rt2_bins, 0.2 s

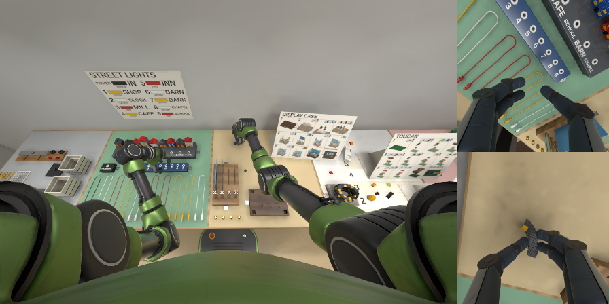R 692 -65 47, -3 -2 -100, -88 -48 4, 11, tips 0 -14 146, 12 13 147, -12 13 147. L 452 340 151, 0 0 -100, 74 -67 0, 24, tips 0 21 146, 12 -20 147, -12 -20 147. Base. Head 0 59. Camera 104 1 889, 51 0 -86, 0 -100 0

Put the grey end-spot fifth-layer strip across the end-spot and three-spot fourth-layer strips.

0 118 112 159 128 128 129 255 128 128 128 128 128 128 128 128 128 128 128 128 128 128 128 206 128 128 128 128 128 128 128 128 128 128 128 128 128 128
